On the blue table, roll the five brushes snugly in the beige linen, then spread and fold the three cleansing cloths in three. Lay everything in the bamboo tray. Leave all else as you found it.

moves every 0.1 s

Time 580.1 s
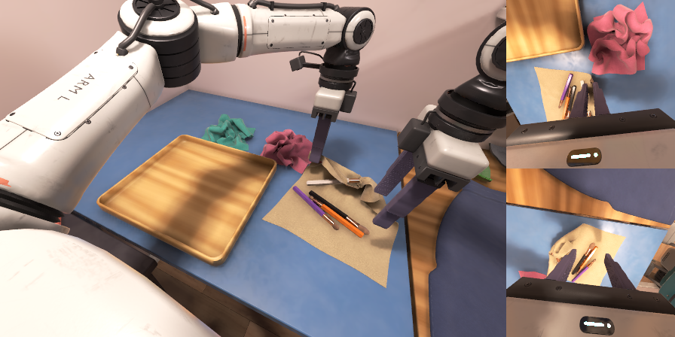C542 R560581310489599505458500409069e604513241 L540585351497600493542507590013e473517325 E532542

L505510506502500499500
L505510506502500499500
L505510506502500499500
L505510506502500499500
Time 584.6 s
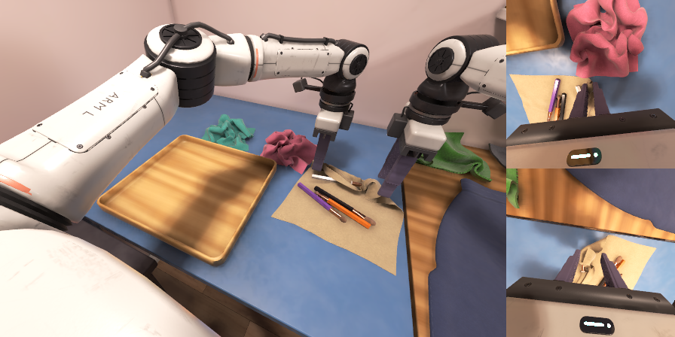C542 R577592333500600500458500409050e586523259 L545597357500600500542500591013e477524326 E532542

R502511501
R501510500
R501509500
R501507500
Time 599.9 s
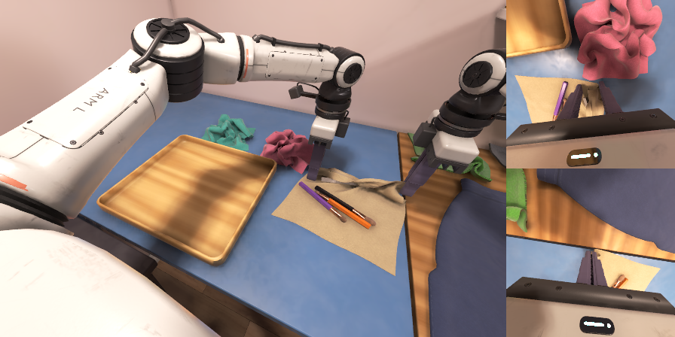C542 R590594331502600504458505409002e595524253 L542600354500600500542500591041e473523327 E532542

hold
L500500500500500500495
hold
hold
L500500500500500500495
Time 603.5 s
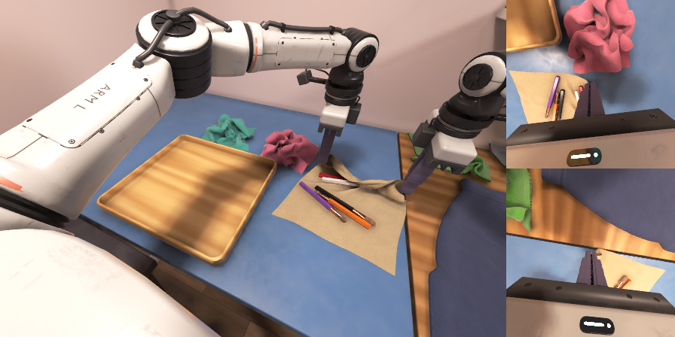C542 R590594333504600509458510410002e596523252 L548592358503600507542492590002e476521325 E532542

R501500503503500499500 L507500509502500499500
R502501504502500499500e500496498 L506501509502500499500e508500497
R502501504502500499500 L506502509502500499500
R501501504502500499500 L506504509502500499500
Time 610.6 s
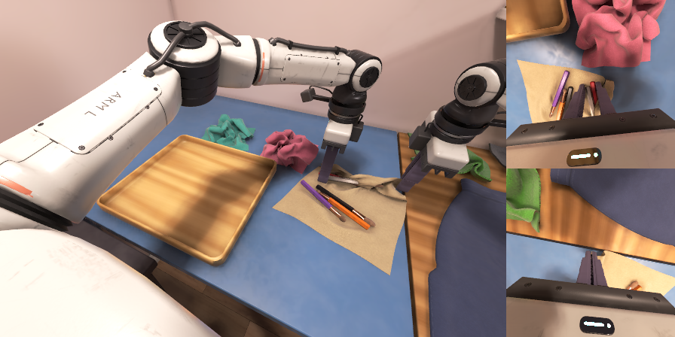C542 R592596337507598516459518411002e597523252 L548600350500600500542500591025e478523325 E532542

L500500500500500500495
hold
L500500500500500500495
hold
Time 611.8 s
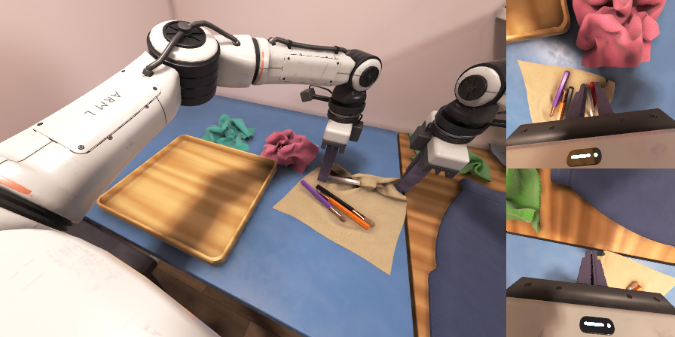C542 R592596336507598516459518411002e597523251 L548600350500600500542500591022e478523325 E532542

R502499498499500500500 L497497501
R502499498 L497496502
R502499498 L497496502
R504499497 L496497502
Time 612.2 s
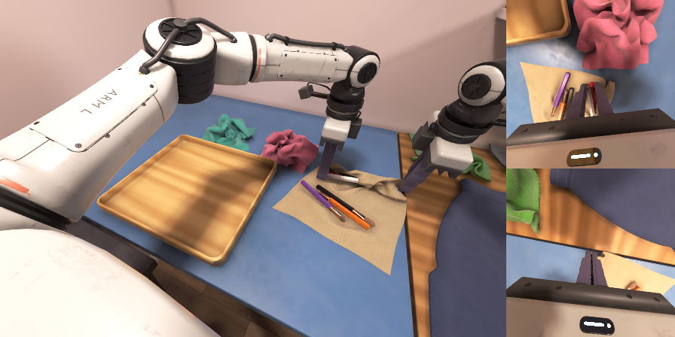C542 R593595335507599515459517410002e598523251 L547598351500600500542500591022e477522325 E532542

R504499497 L496497501
R504499497499500500500 L496497502
R505499497 L495498502
R505499497 L495499502
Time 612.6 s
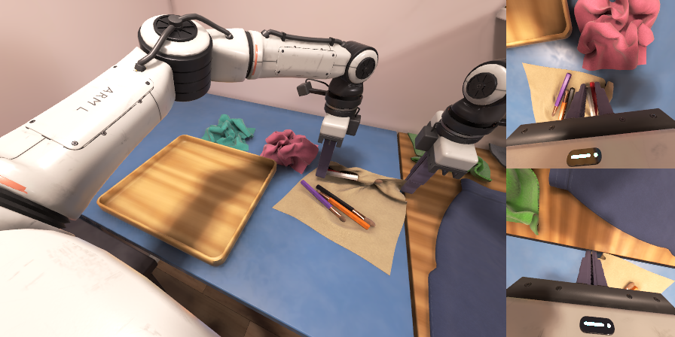C542 R593595335506599514459516410002e598523250 L546597351501600500542500591022e476522326 E532542

R505499498500501500500 L495499502
hold
hold
hold
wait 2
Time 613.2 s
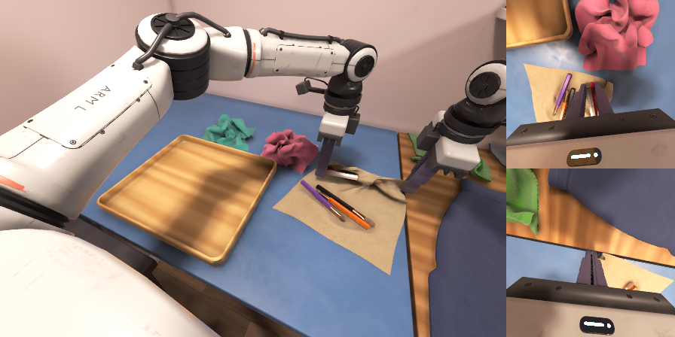C542 R593595334506599515459516410002e599523250 L546596351501600500542500591022e475521326 E532542

hold
hold
hold
hold
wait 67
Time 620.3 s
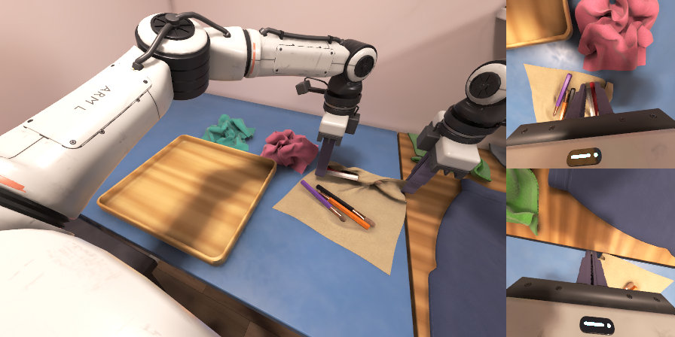C542 R593595334506599515459516410002e599523250 L546596352501600500542500591022e475521326 E532542

L497501501502501500500
R505500499 L496501501504501499500
R505499498 L496501502506500499500
L496500503508500498500
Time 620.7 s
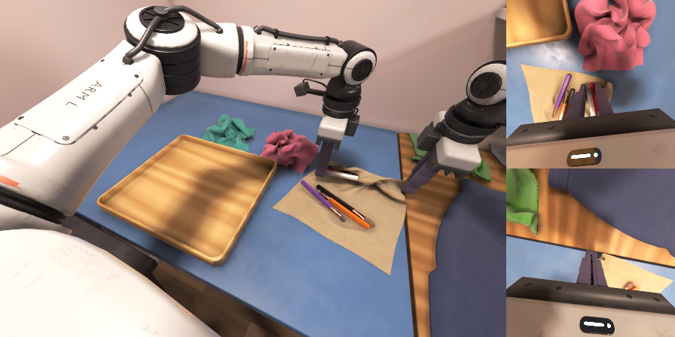C542 R593595334506599515459516410002e599523250 L546596352504600507541492591022e472520326 E532542

R506499498 L495500502509500497500
R506499499 L495500501508500497500
R507499499 L495500502507500498500
L495501502505501499500
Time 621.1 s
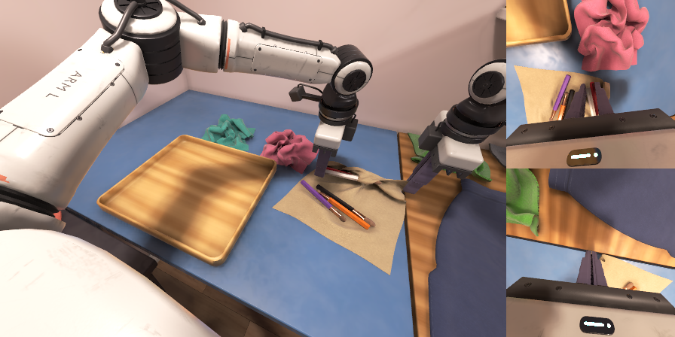C542 R594595334505599515459516410002e599523250 L545595352510598518540480589022e466516327 E532542

R506499498 L495501502501501501500
R506499498 L495501502497500504500
R507500498 L495502502494500505500
R507500498 L494503502492500506500e512505498
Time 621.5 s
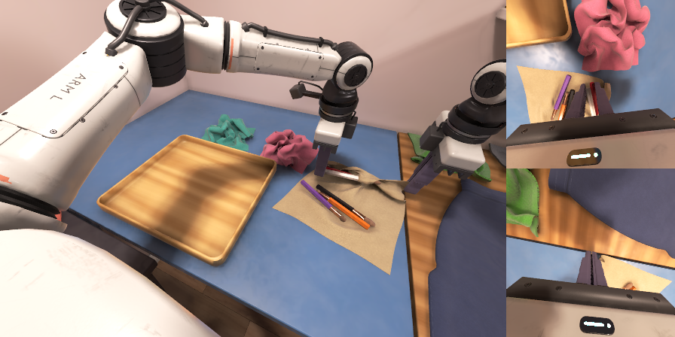C542 R594594334505599515459516410002e600523249 L545595352507599511541487590022e467517327 E532542

L494502503491500506500
R507500498 L494502503491500507500
R508500498 L494502503491500507500
L494502503492501506500
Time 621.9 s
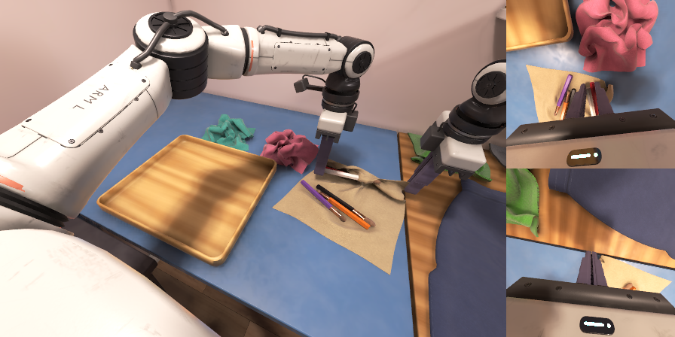C542 R594594334505599515459516410002e600523249 L545595352500600497542503591022e475521326 E532542

L494501503495501505500
L496501501497500503500
L497501501498500502500
hold
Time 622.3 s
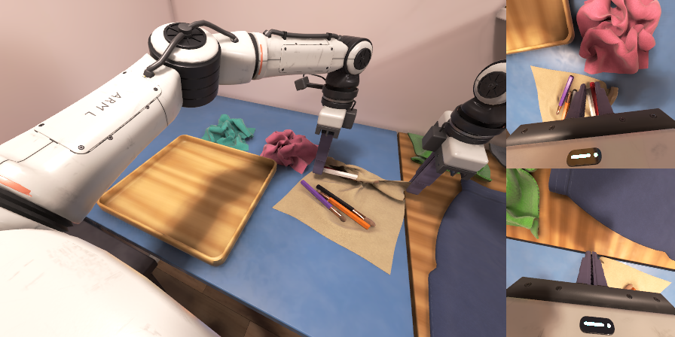C542 R595594333506599515459516410002e600523249 L544595352497600491542509591022e479524325 E532542

hold
hold
hold
L497501501
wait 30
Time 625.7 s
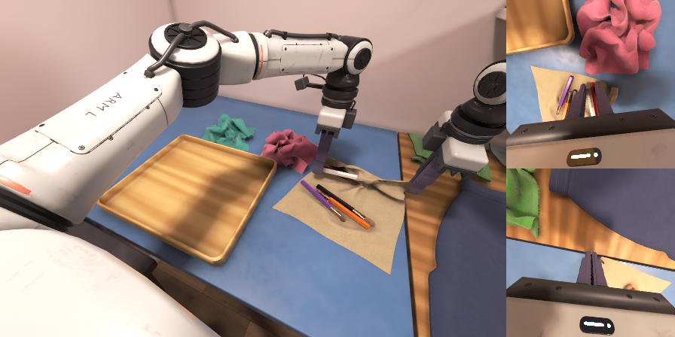C542 R595594333506599515459516410002e600523249 L544595352497600492542509591022e479524325 E532542

hold
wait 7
R504500499 L497501501502500500500
L497501501504500499500
R504499499 L497500502506501499500
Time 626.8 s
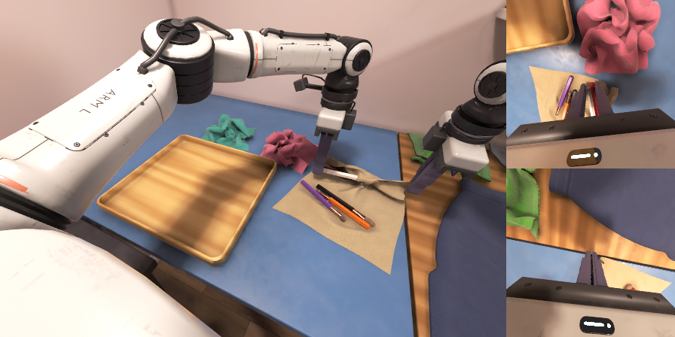C542 R595594333506599515459516410002e600523249 L544595352499600495541505591022e477523326 E532542

R505499498 L496500502508501498500
R506499498 L496500502509500497500
L496499502509500497500e482488502
R506498498 L495500502510500497500e484486501
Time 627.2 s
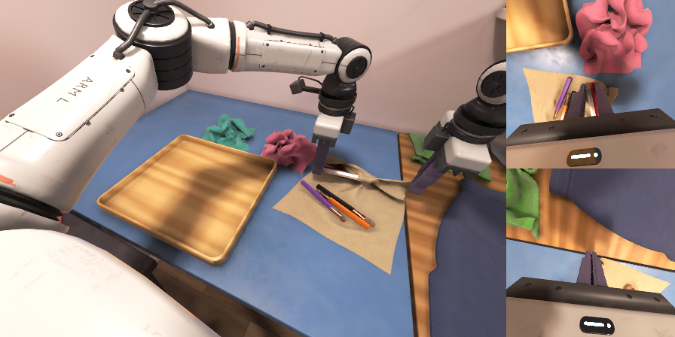C542 R596594333506599515459516410002e600523249 L544595353505599509541490590022e470518327 E532542

R506498498 L496500502510500497500
R506499498 L496499502509501497500
R507499498 L495500502508501497500
L495500502506500498500
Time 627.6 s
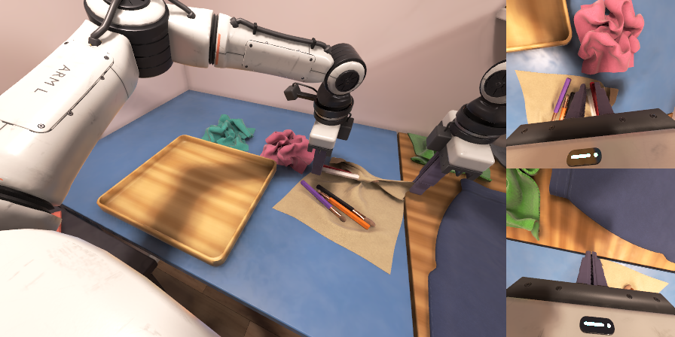C542 R596594333505599515459516410002e601523248 L544594353512597521540476588022e463514327 E532542

R507499499 L494500502504500500500
R508499498 L494501503499500503500
L494501503495500505500
R508499498 L494501502493500506500
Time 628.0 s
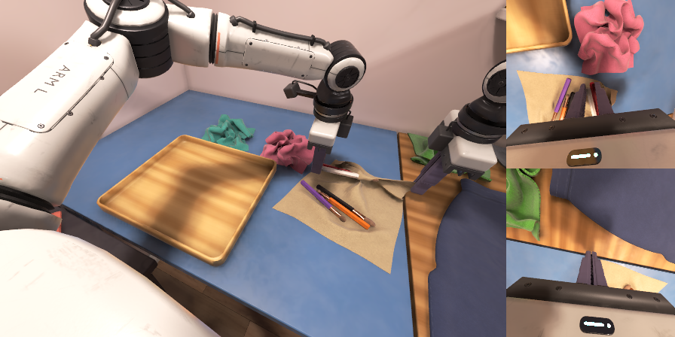C542 R597593332505599515459516410002e601522248 L543594353510598518541480589022e463514327 E532542

R509499498 L494501503492500506500
R509499497 L493501503491500506500
R508500497 L493501503491500506500
R506500498 L496500502492500506500
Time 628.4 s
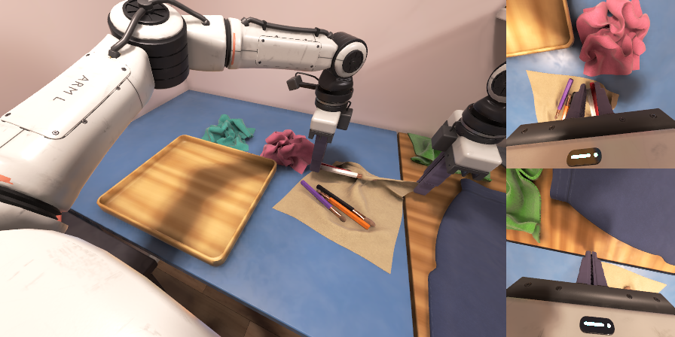C542 R598593332506599515459516410002e602522247 L542593353503600504542495591022e468518327 E532542

L496500502492500506500
R506499499 L496501502494500505500
L495501502496500503500
R505500498
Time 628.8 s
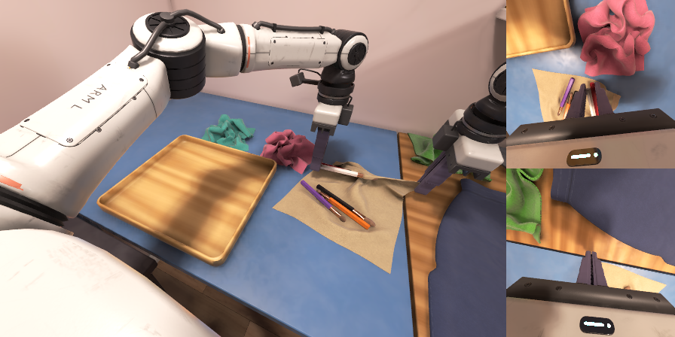C542 R598593332505599515459516410002e602522247 L542593353500600495542505591022e474521326 E532542

hold
hold
hold
L496501502
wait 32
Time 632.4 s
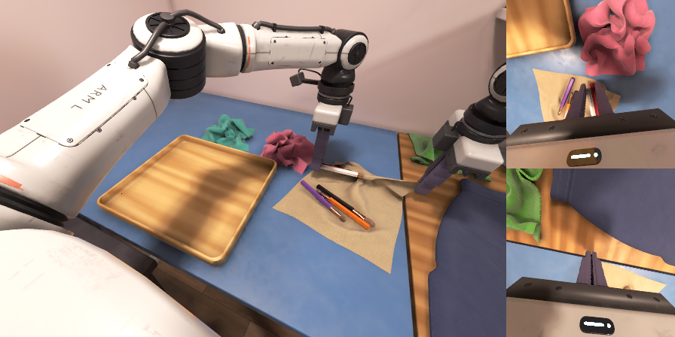C542 R598593332505599515459516410002e602522247 L542593353500600495542505591022e474521326 E532542

hold
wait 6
R506500499 L496501502502500501500
R507500498 L496501502504500501490
R507500497 L495501503506500500500e491490500
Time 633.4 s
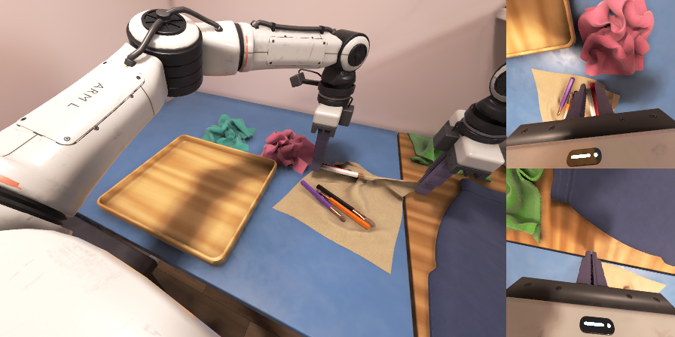C542 R599593332505599515459516410002e602522247 L542593353501600498542501591022e473520326 E532542

R508500497 L495501503508500498500
R509500497 L494501503509500498500
R510500497 L494501503509500498500
R510500497 L494501503509500498500
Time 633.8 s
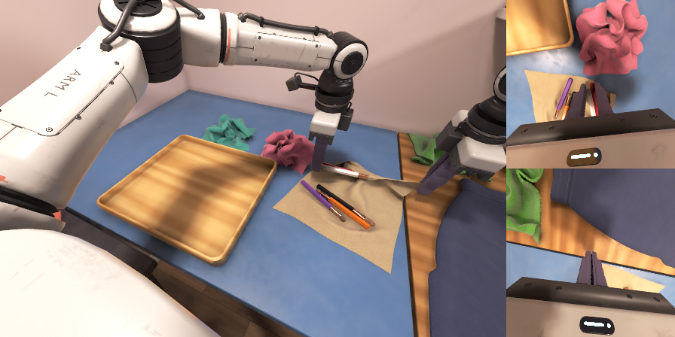C542 R599593331505599515459516410002e603522246 L543593353507599511541487590021e467516327 E532542

R510500497 L494501503509500498500
R511500496 L494501503508500499500
R512500496 L493501503506500500500
R512500497 L492502504502500502500
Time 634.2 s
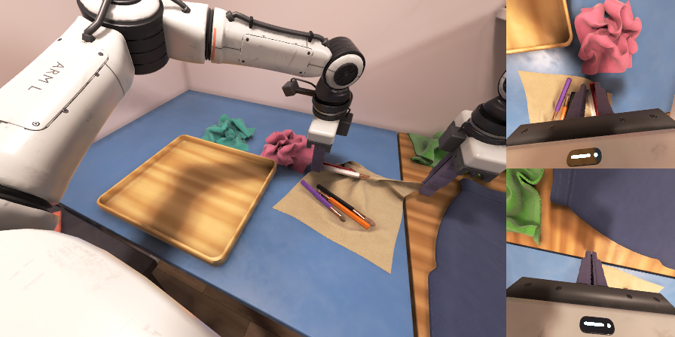C542 R600593331505599515459516410002e603522246 L543592353512597520540477588021e462513327 E532542

R512500496 L492502504497500504500
R513500496 L492502504494500506500
R514500496 L491502504493500507500
R515501495 L491502504492500507500
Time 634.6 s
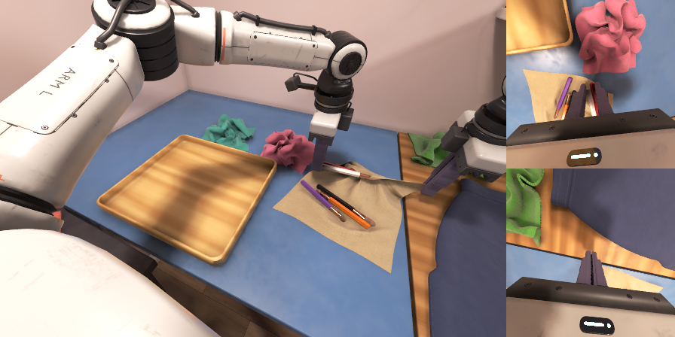C542 R601593330505599515459516410002e604523245 L543592353508599510542488590022e465515327 E532542

R515501495 L491502505492500508500
R508500497 L496501502492500506500
R507500497 L496500501493500505500
R507500498 L496501501495500504500
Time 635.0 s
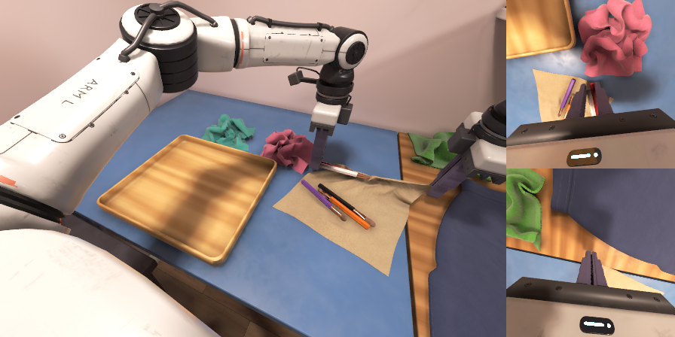C542 R604593329505599515459516410002e605523244 L542592353501600498542502591021e471519327 E532542

R507500498 L496501502496501504500
L496501502
hold
hold
hold
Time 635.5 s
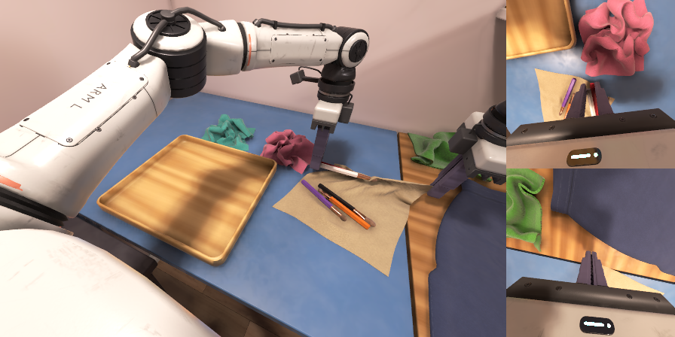C542 R604593329505599515459516410002e605523244 L542592353499600495542505591021e474521326 E532542

hold
hold
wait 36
L496501502501500501500
L495500502502500501500
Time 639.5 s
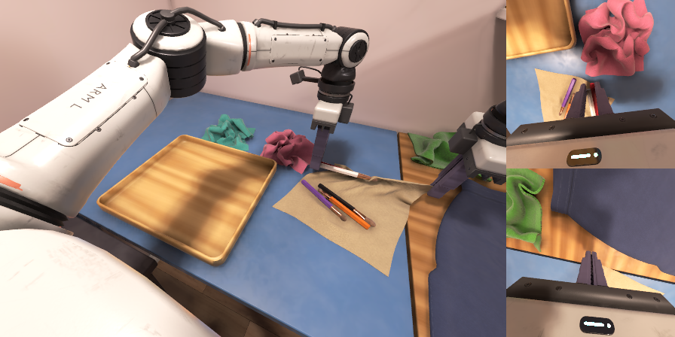C542 R604593329505599515459516410002e605523244 L542592353499600495542505591021e474521326 E532542

R506500498 L495500503504500500500e493491500
R506499498 L495500503506500499500e488490501
R507499498e499495499 L494499503507500498500e484491503
R507499498e499494499 L494498503509501498500
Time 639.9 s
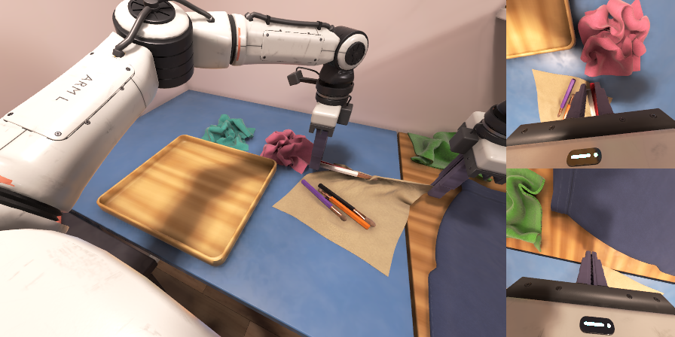C542 R604593329505599515459516410002e605522244 L542591353503600502541497591021e469517327 E532542

R508499497e501499499 L493498503509501498500
R508499497 L493498504509500498500
R509499497 L493499504508500498500
L492499504506500499500
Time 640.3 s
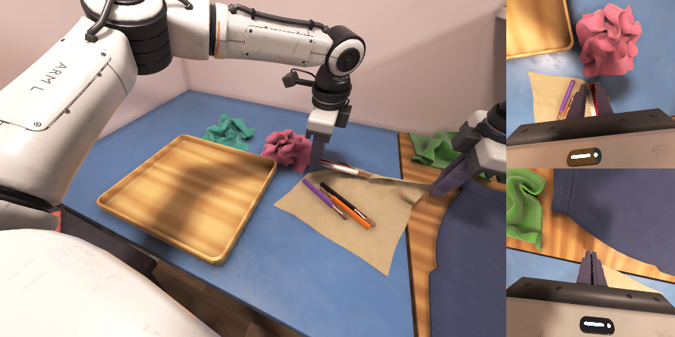C542 R605592329505599515459516410002e605521244 L541590354508598515541483589021e463513327 E532542

R508499497 L493498503
R506499498 L495498503499500502500
R506499498 L495499503496500504500
R506500498 L495499502494500505500
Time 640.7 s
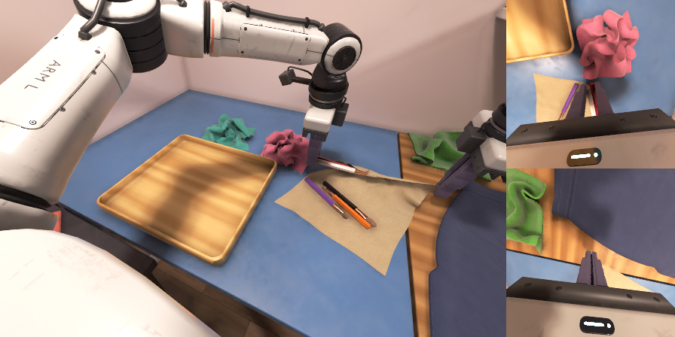C542 R606591328506599515459516410002e605521243 L540589355507599514541484590021e462513327 E532542

R506500498 L495499502493500505500
R507500498 L495499502493500504500
R507500498 L495500502493500504500
L495499502495501504500
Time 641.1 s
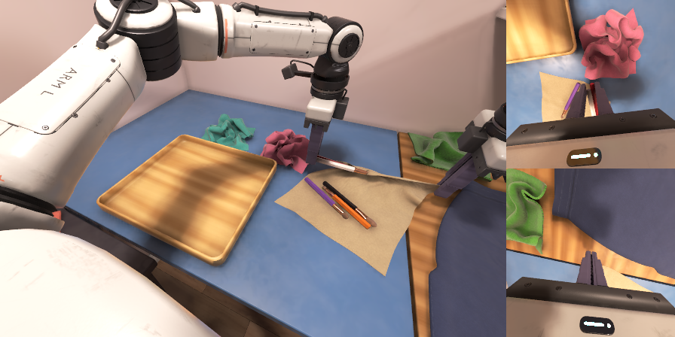C542 R606591328505599515459516410002e606521243 L539588355503600503541496591021e467515327 E532542

R507500497 L495500502497501503500
hold
R507500498 L495501503500500502500
hold
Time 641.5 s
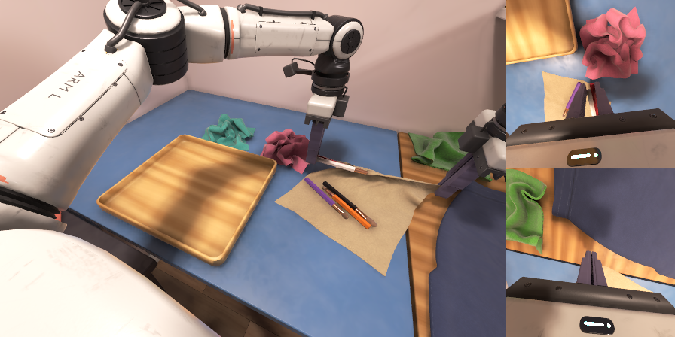C542 R607591328505599515459516410002e606521243 L539588355502600500542500591021e468516327 E532542

hold
hold
hold
hold
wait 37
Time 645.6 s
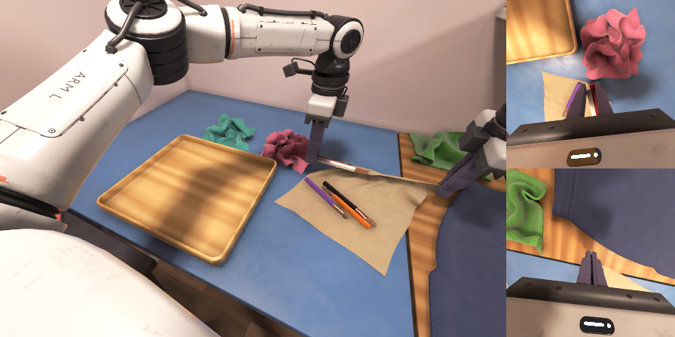C542 R607591328505599515459516410002e606521243 L539588355501600500542500591021e468516327 E532542

hold
hold
hold
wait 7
L496500502502500501500
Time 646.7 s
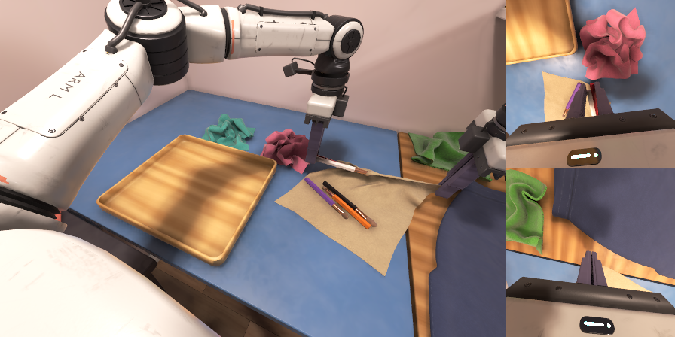C542 R607591328505599515459516410002e606521243 L539588355501600500542499591021e468516327 E532542

L495500502504500500500
R507500498 L494500503506501499500e489490500
R508500497 L494500504507500499500
L494500504508500498500
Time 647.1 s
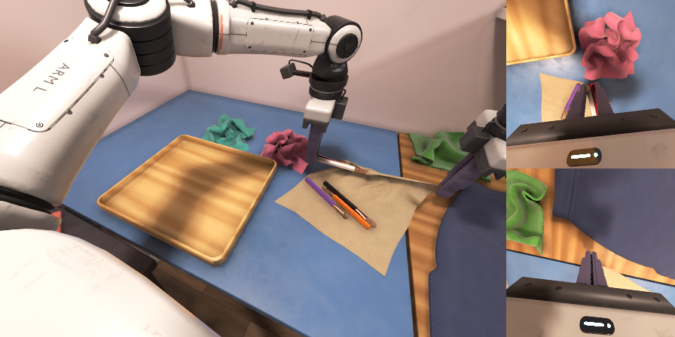C542 R607591328505599515459516410002e606521243 L539588355505599509541490590021e464513327 E532542

R509501497 L493501503507500498500
R509501497 L492500503505500500500
L492500504502500502500
R510501496 L492501505498500504500
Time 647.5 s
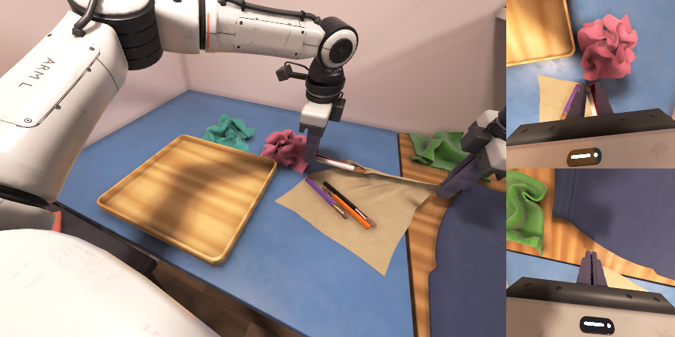C542 R608591328505599515459516410002e606521243 L538587355507599513542485590021e460512327 E532542

L492501505494500505500
R508501497 L494500503493500505500
R509501497 L493500503493499505500
L493501503495500505500
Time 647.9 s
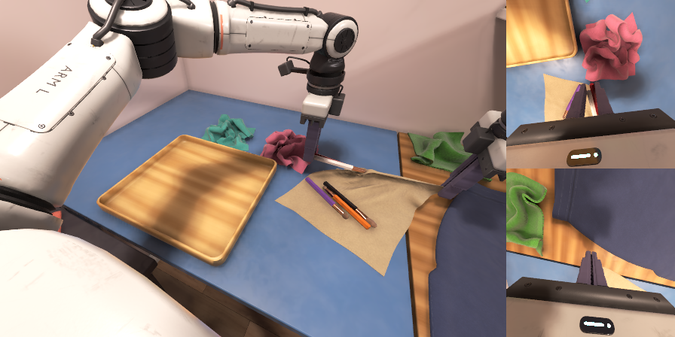C542 R608591327505599515459516410002e606521242 L537587355503600502542497591021e465514327 E532542

L493501504497500504500
hold
L493501503500500503500
hold
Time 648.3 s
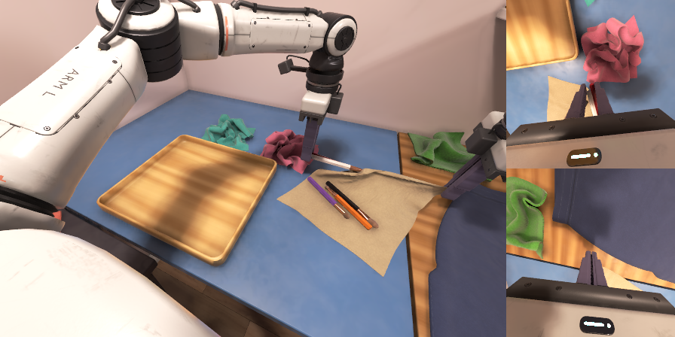C542 R610591327506599515459516410002e607522242 L536587356500600500542500591021e466515327 E532542

hold
hold
hold
hold
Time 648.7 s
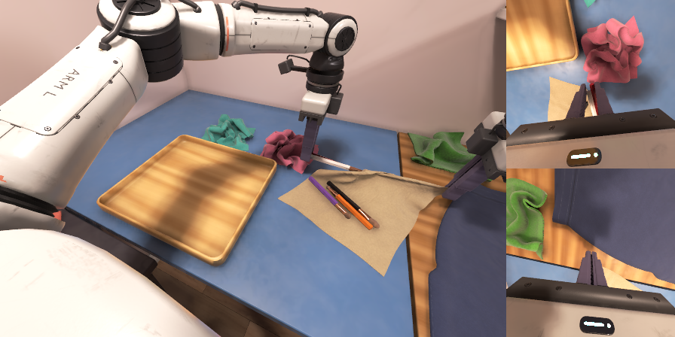C542 R610591327506599514459516410002e607521242 L536587356500600500542500591021e467515327 E532542

hold
hold
hold
hold
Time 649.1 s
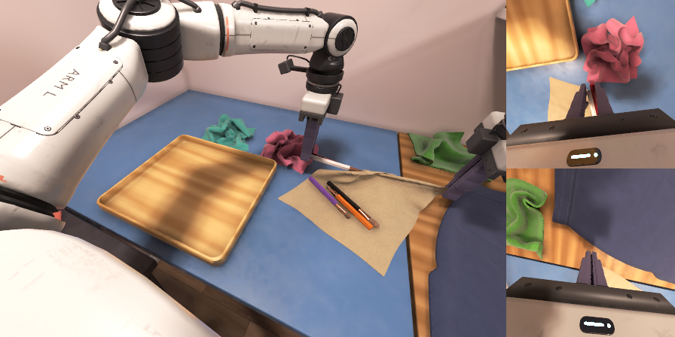C542 R610591327506599514459516410002e607521242 L536587356500600500542500591021e467516327 E532542

hold
hold
hold
hold
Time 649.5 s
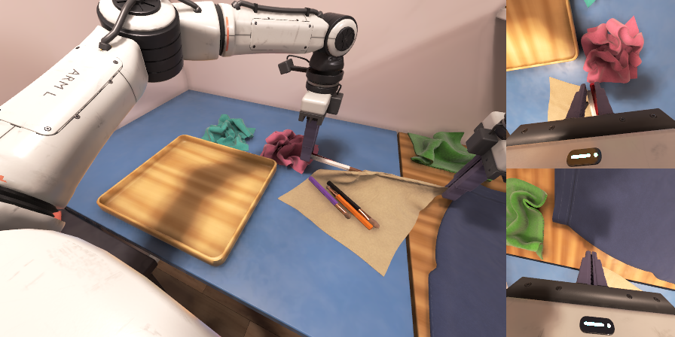C542 R610591327506599514459516410002e607521242 L536587356500600500542500591021e467516327 E532542

hold
hold
hold
hold
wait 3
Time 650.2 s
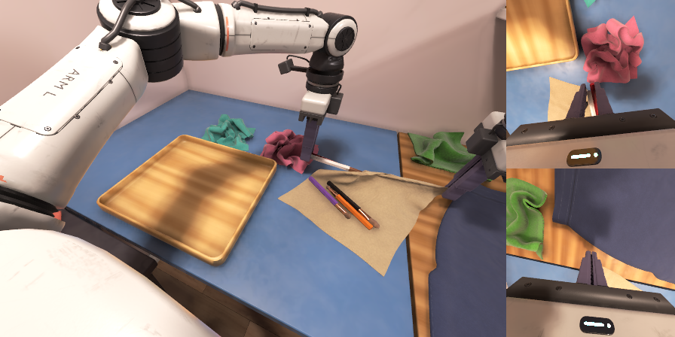C542 R610591327506599514459516410002e607522242 L536587356500600500542500591021e467516327 E532542

hold
hold
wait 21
R501499499 L499500501
R502499499 L497499502
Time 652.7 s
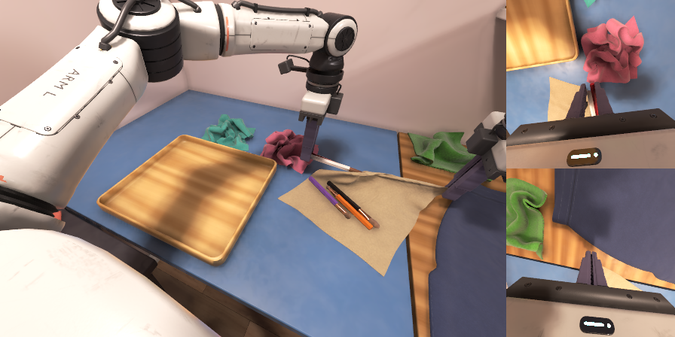C542 R610591327506599514459516410002e607521242 L536587356500600500542500591021e466516327 E532542

R503500499 L496499502
L496499502
R504500498 L496498502
L495498502
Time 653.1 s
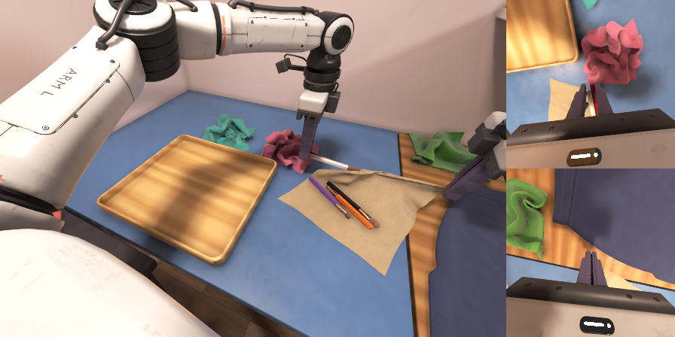C542 R610591326506599515459516410002e607522241 L534586357501600500542500591021e465515327 E532542

R504500498 L495499502
R505500498 L495499502
L495499502
hold
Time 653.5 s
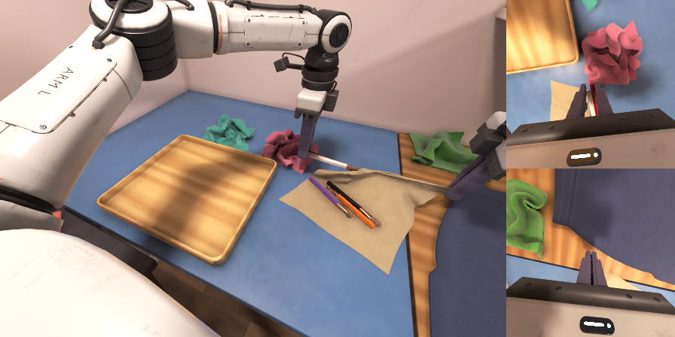C542 R611591326506599515459516410002e607522241 L534586357501600500542500591021e464515327 E532542

hold
hold
hold
hold
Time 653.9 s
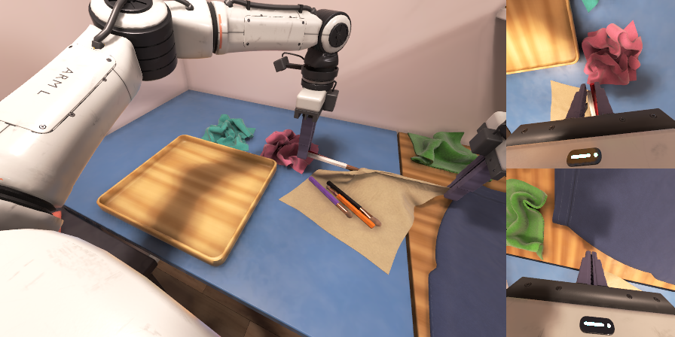C542 R611591326506599515459516410002e607522241 L534586357501600500542500591021e464515327 E532542

hold
hold
hold
hold
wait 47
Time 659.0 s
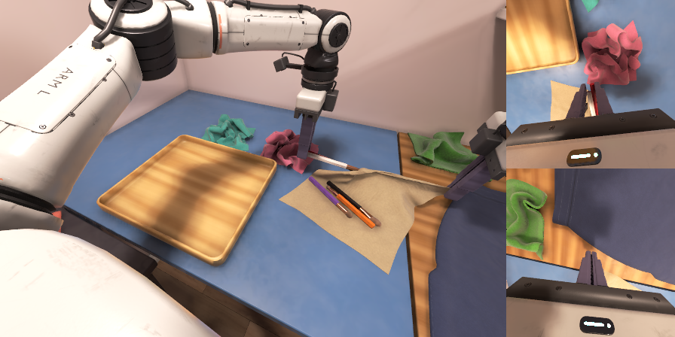C542 R611591326506599515459516410002e607522241 L534586357501600500542500591021e464515327 E532542

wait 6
L497500501501499501500
L496500501502499500500
L495500500504498500500
L495500499505497499500
